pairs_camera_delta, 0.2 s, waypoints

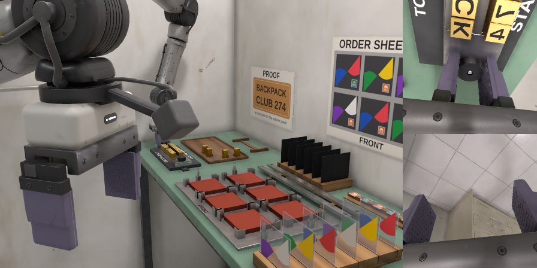R -103 68 367, 1 97 25, -35 24 -91, 94. L -149 29 1511, 1 97 25, -93 10 -35, 26. Base. Camera 1326, -2 -97 -25

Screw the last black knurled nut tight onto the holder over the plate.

R: position x=+0 y=+0 z=+0 | L: position x=+0 y=+0 z=+0 rotation rx=+0.0 ry=+0.4 rz=+0.1 grip=+10 | base forward=+0 left=+0 turn_left=+0.0
